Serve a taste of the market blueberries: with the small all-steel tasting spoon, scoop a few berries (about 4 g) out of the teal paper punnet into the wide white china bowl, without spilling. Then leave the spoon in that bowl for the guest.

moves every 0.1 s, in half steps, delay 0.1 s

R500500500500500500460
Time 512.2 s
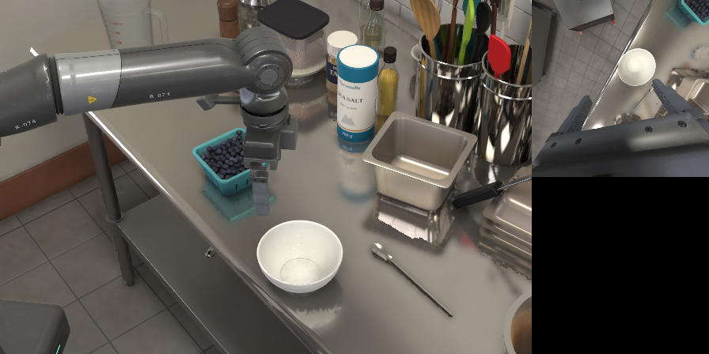C544 R493735491500600500515500599110e395678464

R509502502500502500460
R526506505500504500460
R556518514501512502500
R589532522501524504500
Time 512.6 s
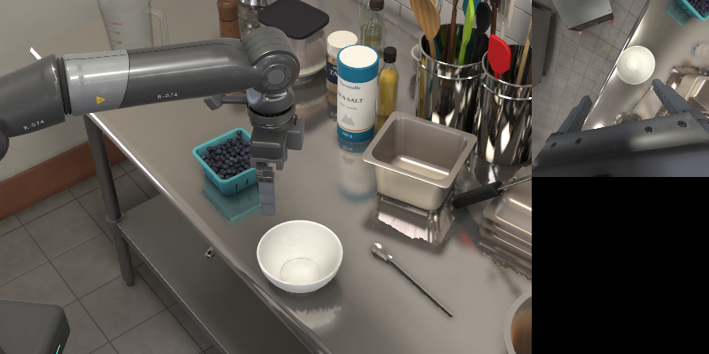C544 R498736492499600501519500598102e401680465

R604548526501534504460
R606556523501538504460
R597564523503542503460
R593576522503544503460
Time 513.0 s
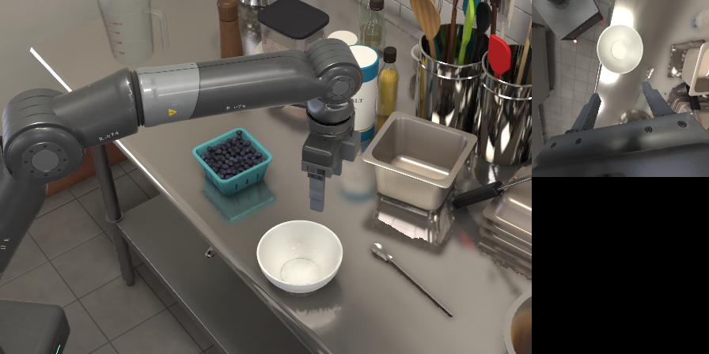C544 R522750498496600503548500588062e425694472

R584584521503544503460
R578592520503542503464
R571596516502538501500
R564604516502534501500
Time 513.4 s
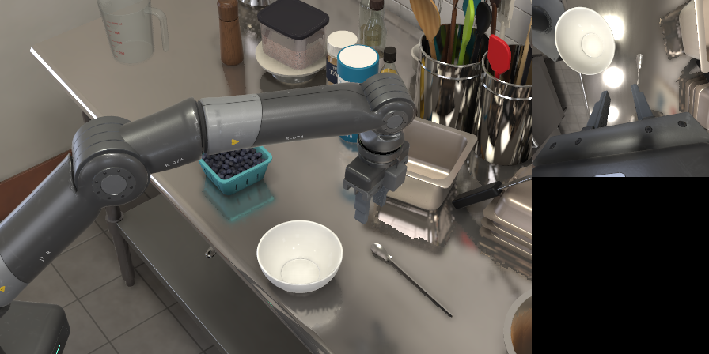C544 R537767502494600505569500572030e442711476

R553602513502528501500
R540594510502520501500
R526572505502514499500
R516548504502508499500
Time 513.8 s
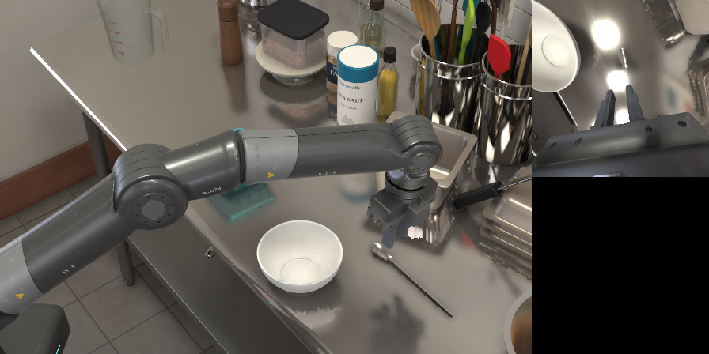C544 R546787504494599508580501560021e451724478

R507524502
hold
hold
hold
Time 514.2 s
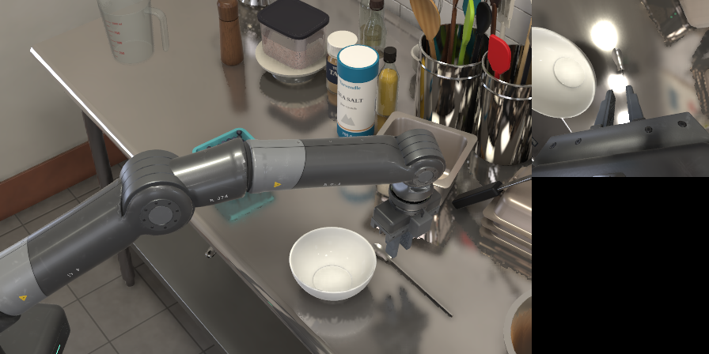C544 R546790504494599508581500559021e452725478

R500500500
hold
R504508499
R508520498
R512538497
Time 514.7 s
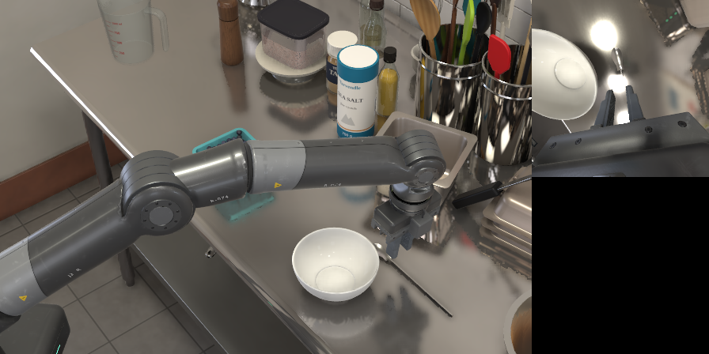C544 R547792504494599508581500559021e452727478

R510552499
R508556498
R504546499
R502532499
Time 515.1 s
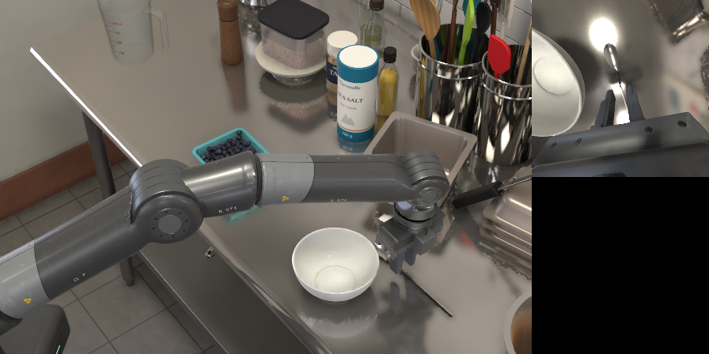C544 R549803504494599508581500559021e455731478

R501522502
R498512501
hold
hold
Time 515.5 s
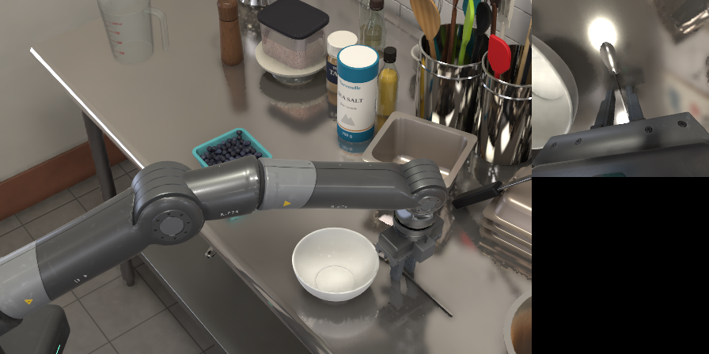C544 R549805504494600508581500559021e455731479

R498502501500500500479
hold
hold
hold
hold
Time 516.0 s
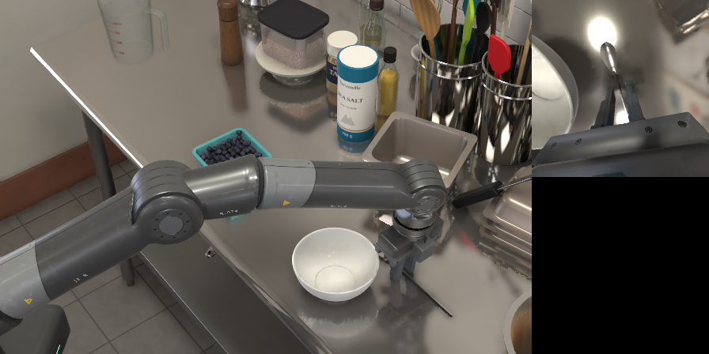C544 R549805504494600508581500559020e455731479

hold
hold
hold
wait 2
R500490500
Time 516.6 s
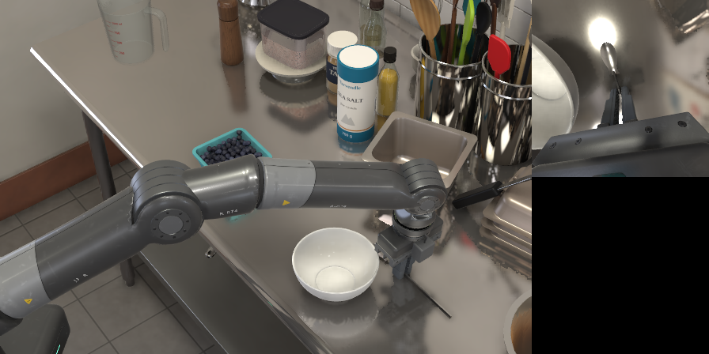C544 R549805504494600508581500559007e455731479

R501474502
R499442504
R494418510500502500500
R484400525500506500500
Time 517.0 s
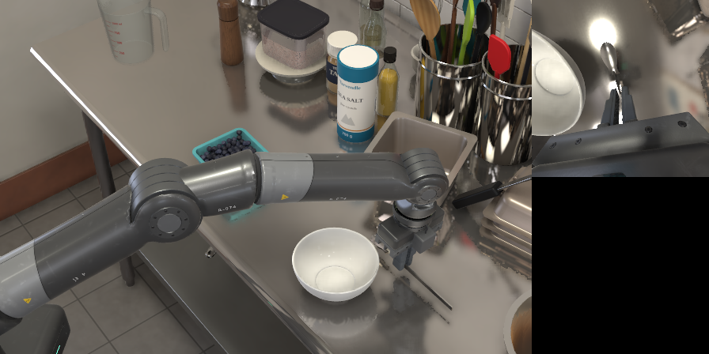C544 R548795505495600508581500558007e453729479

R471396539500512500500
R451408555500522500500
R433426566500528500500
R418448572498530501500
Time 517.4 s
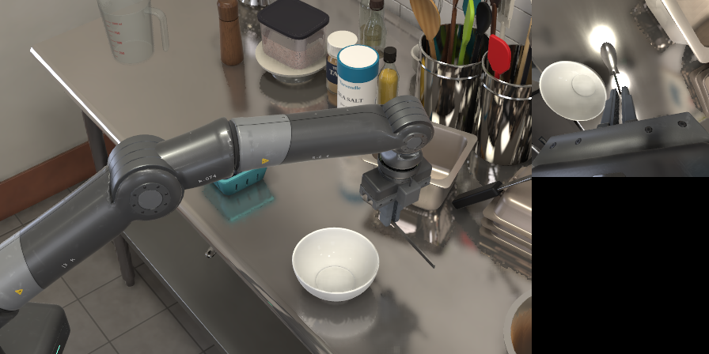C544 R539776516496600509589500546007e444716483

R409462570498532501500
R402476568496532499500
R399484563493530498500
R396492559487530497500
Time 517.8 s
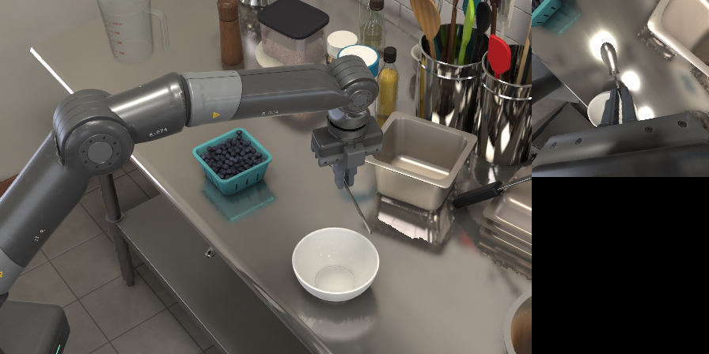C544 R518770530499600507597500525007e426700489

R396496553483530498500
R394502552481528499500
R390504546479526499500
R387508543479526499500
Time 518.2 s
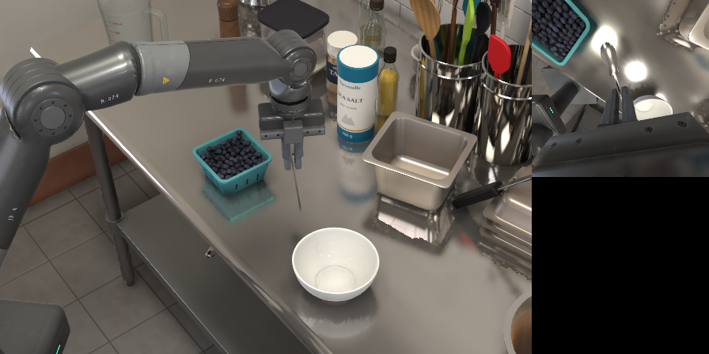C544 R496770540500600493600500504007e410692495

R388512539480526501500
R397514532482524503500
R411514524486520502500
R436514515492514500500
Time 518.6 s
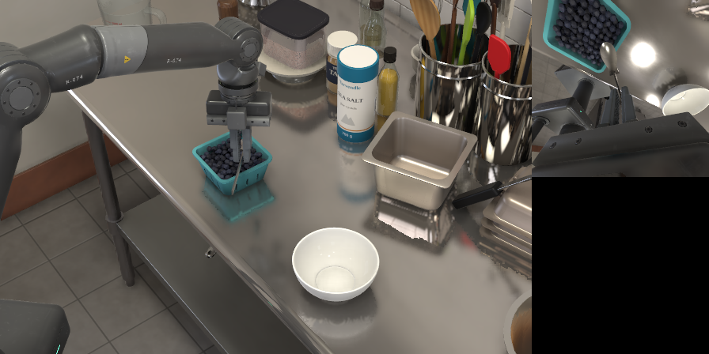C544 R474773547498598481599500487007e399689499

R461510509496508501500
R483504505
R494502502501502502500
hold
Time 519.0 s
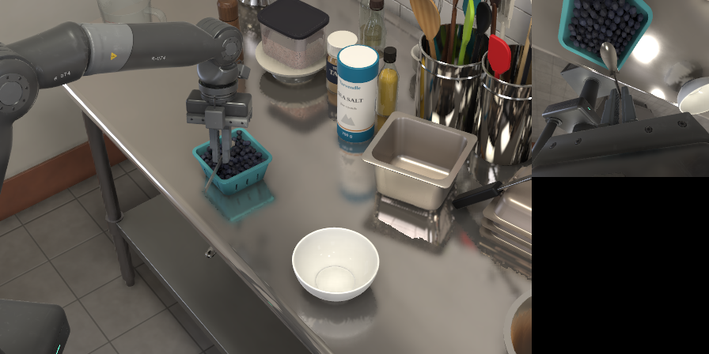C544 R469775548496598479599500483007e396688499

hold
R499500498492500500500
R497504497484500502500
R495508495474500505500
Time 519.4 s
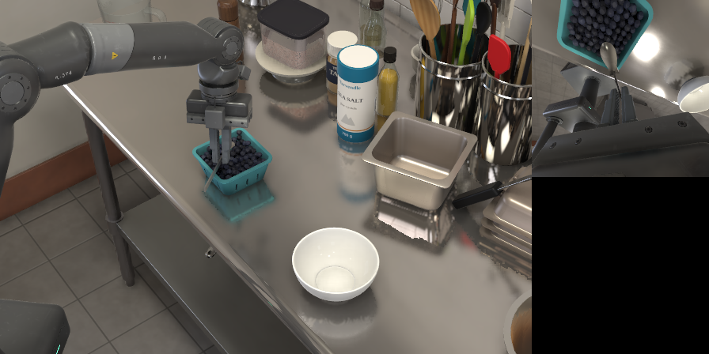C544 R468775548495596474598500483007e397689501

R495510495467502507500
R495514497462502506500
R496514499462502506500
R497518505474500505500
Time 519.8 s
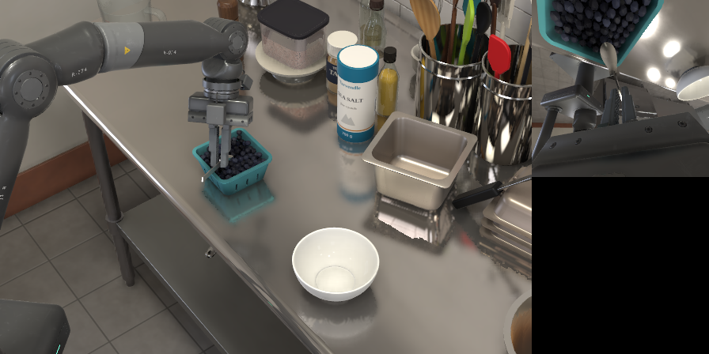C544 R467778547490585448598500481007e401697512

R501522512488500503500
R504520515500500500500
R504520515508500498500
R502518516512500499500
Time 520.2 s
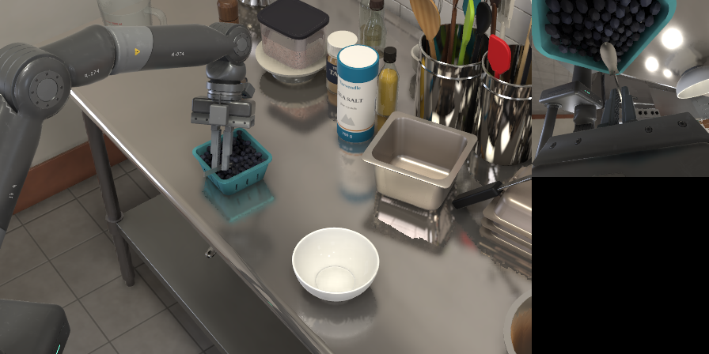C544 R468782550490585448598500481007e403701516

R502520516514500498500
R502520516518500497500
R504520515519500495500
R504520515528500495500
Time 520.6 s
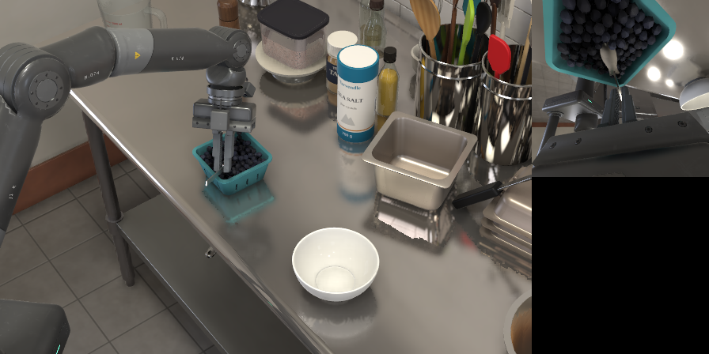C544 R468787553492591458598500481007e403700514

R502522516533500493500
R502516516529500494500
R503510518524500496500
R504504514518500497500
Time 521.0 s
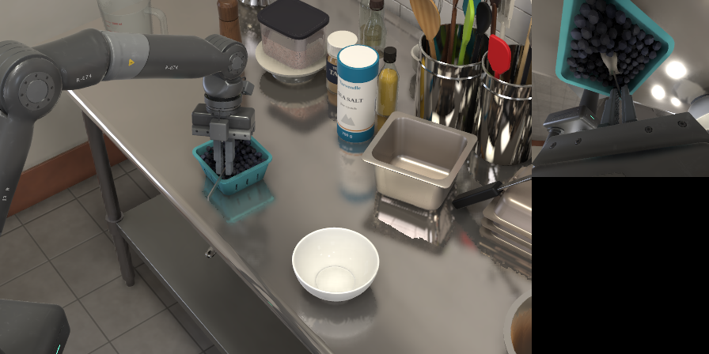C544 R469790557496597478598500482007e401695508

R503502510515500496500
R500500508517500495500
R499496502520500497500
R499496496520500497500
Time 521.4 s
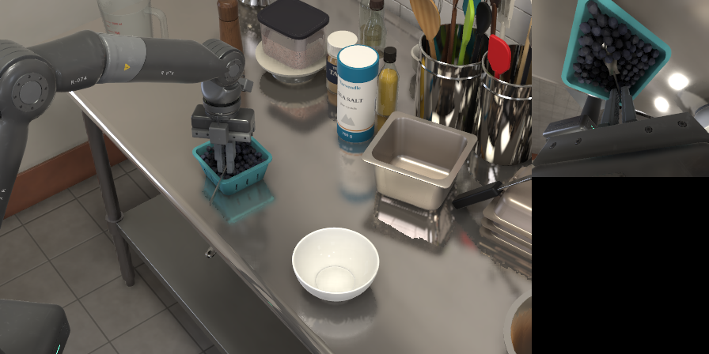C544 R469790559498600490598500481007e400692504

R500494492522500496500
R497492490524500496500
R496486486526500495500
R496478486519500495500
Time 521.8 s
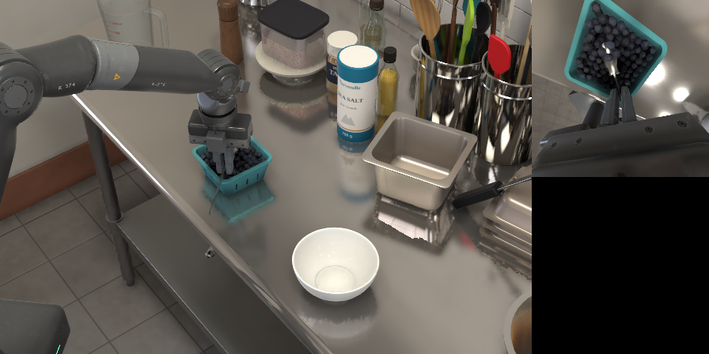C544 R469789557501600507598500481007e397686495

R498468486512500497500
R497460488506500498500
R497456488
R497458490
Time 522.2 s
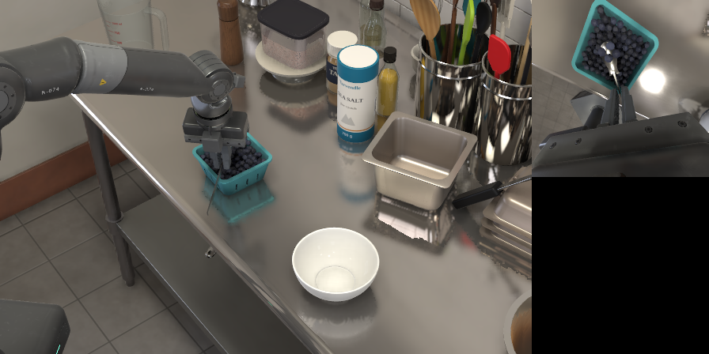C544 R468781554503599513598499481007e394682489

R500466494
R501480496
hold
R500500500
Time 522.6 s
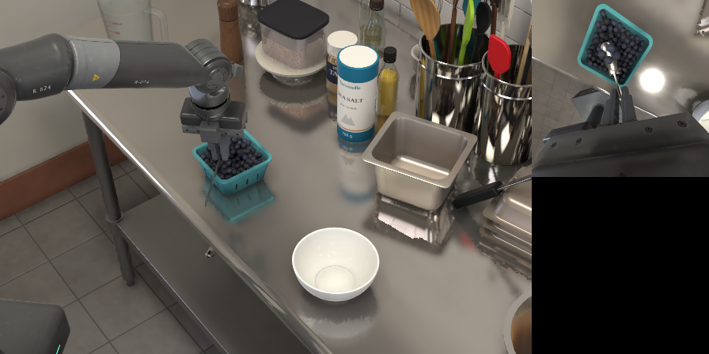C544 R468776553503599513598499481007e392682487

hold
hold
hold
hold
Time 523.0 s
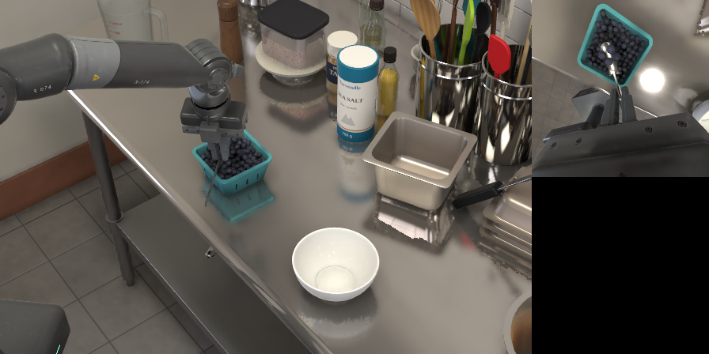C544 R468776553503599513598499481007e393682487

hold
R504498493
R512496482
R522494467
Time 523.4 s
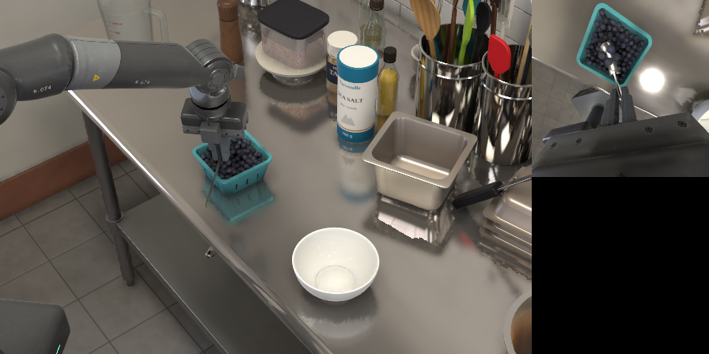C544 R469776551503599513598499481007e393681487

R532494450
R545494430
R558494416500498500500
R562496409
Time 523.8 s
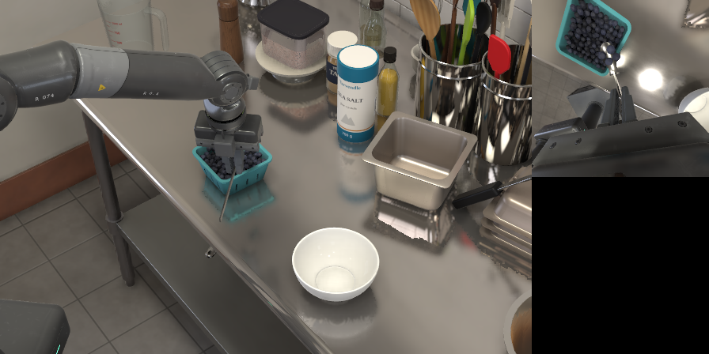C544 R479775538503599513598500482007e395681483

R562498407
R560500407
R560502407
R560504407
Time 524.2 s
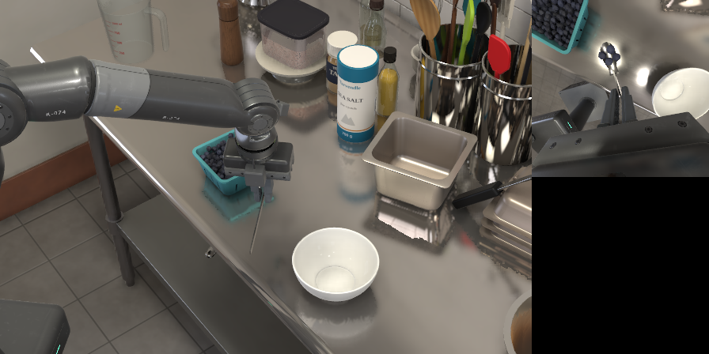C544 R492775518503599513598500482007e401682479

R560504407
R560508407
R560510407
R560512407
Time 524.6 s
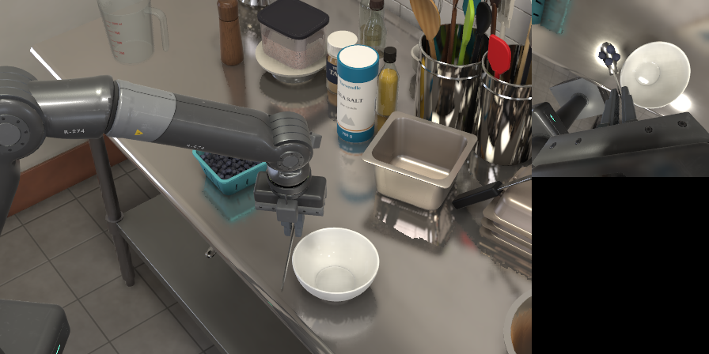C544 R505777499503599513598500482007e409685475

R558514410
R550514424
R538512440
R524510460
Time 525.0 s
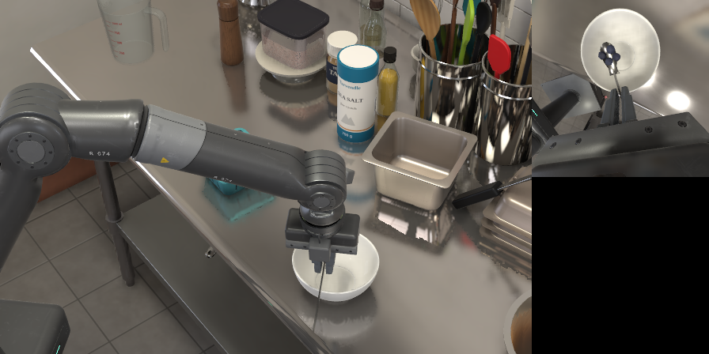C544 R515780483503599513598500482007e418689472

R516506475
R508502490
hold
hold
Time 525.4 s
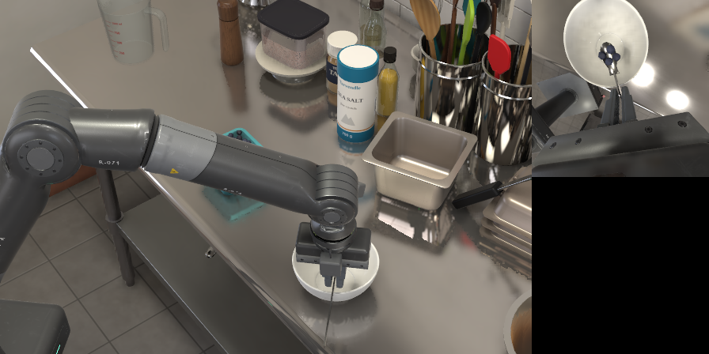C544 R518781479503599513598499482007e420690471

R500504500496498501500
R501508498492498502500
R503514497488500503500
R505516497486502504500
R505516495478500504500
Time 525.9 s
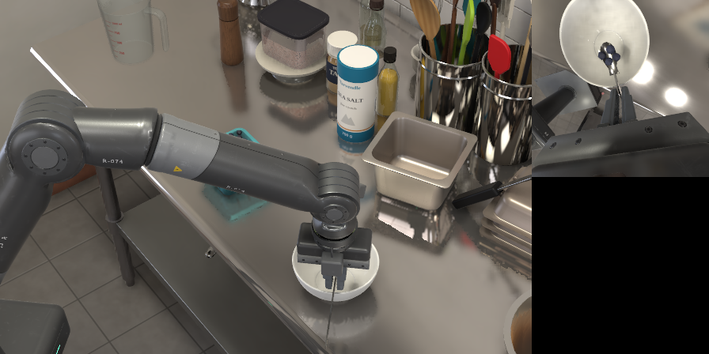C544 R518783479501600506598500483007e422692473

R505514495470500504500
R504512499465500507500
R502508501463500508500
R502504506462500506500
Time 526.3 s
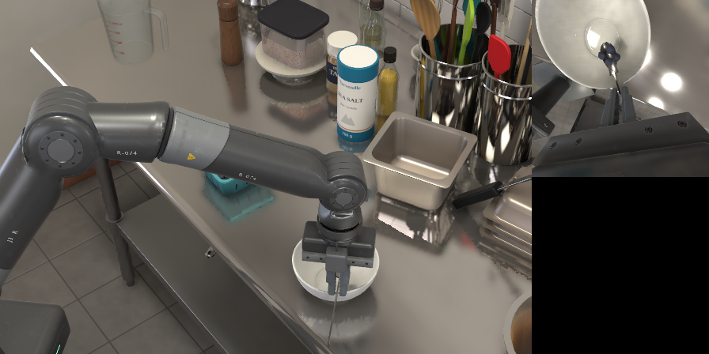C544 R519786478497599486598500483007e425697482

R499500511464500506500
R499502519469500506500
R497508526474500505500
R495514528484500502500
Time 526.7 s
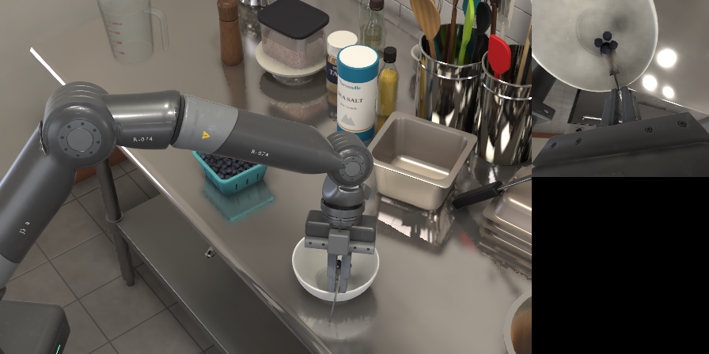C544 R519786481493592462598500483007e428703493

R491518529
R492520525504500499500
R496518522508500500500
R498514517510500499500
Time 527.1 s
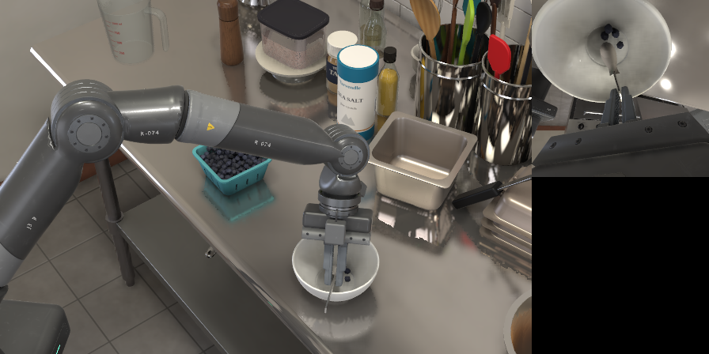C544 R517790487493591459598500483007e427704495

R499512513508500498500
R500506506506500498500
R501504504
R500502500502500499500
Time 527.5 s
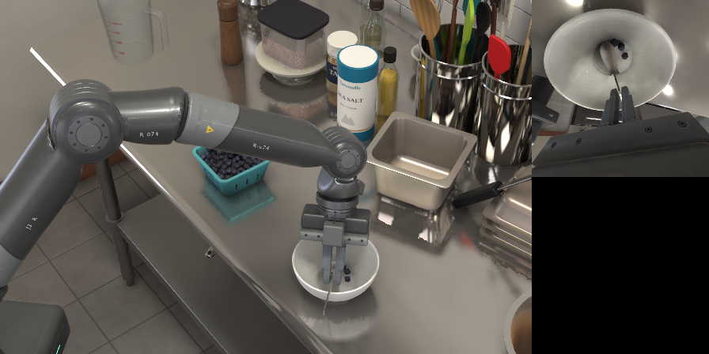C544 R517792489494593464598500483007e428704495

hold
hold
hold
hold
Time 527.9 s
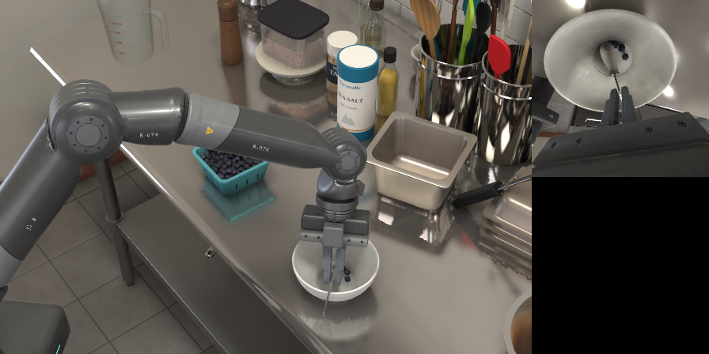C544 R517793489494593464598500483007e427704494

R500500500500500500515
hold
hold
hold
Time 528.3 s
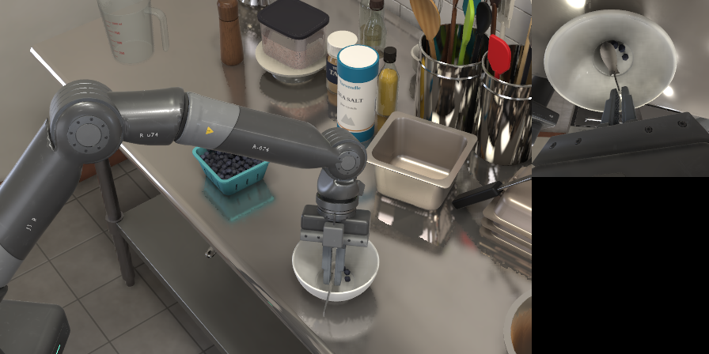C544 R517793489494593464598500483009e427704494

hold
hold
R500494500
R500486500
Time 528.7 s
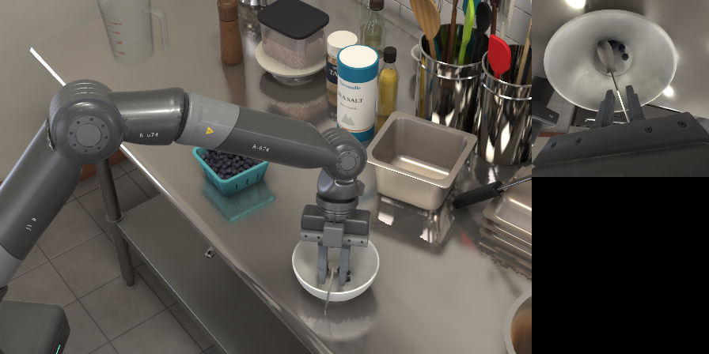C544 R517793489494593464598500483022e427704494

R500472500502500499500
R500454500506500500500
R500440500514500498500
R501436502524500496500
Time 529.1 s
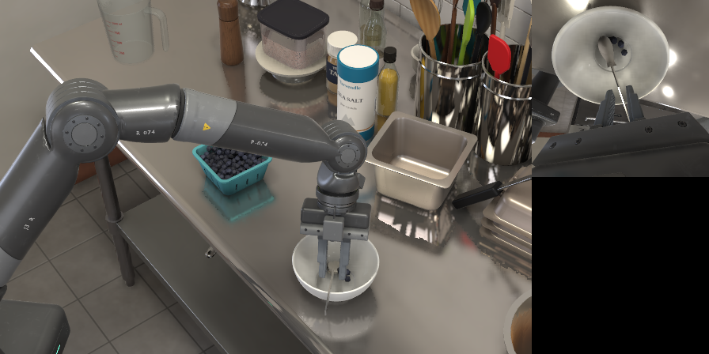C544 R517786489494594467598500483022e425700491

R500436500528500495500
R499432498529500494500
R499436498526500495500
R499448496516500498500
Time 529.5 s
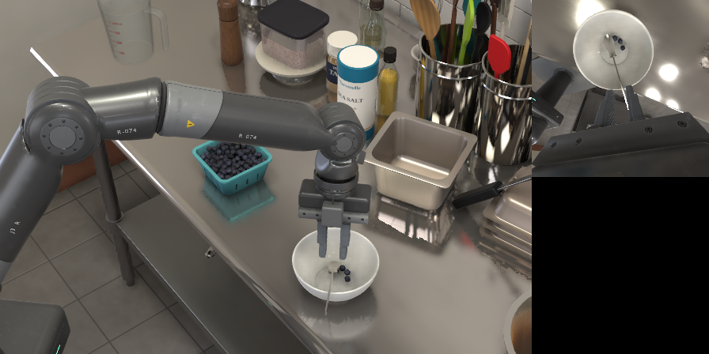C544 R517771489498599487599500483022e420693482

R499468496
R499486498502500499500
R500496500
hold
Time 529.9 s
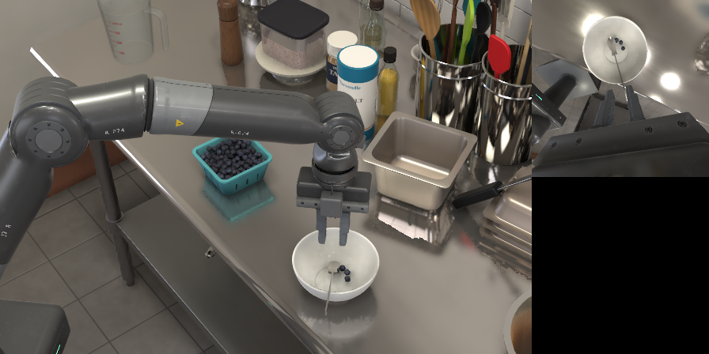C544 R517766489499600492599500483022e419692481

hold
hold
hold
hold
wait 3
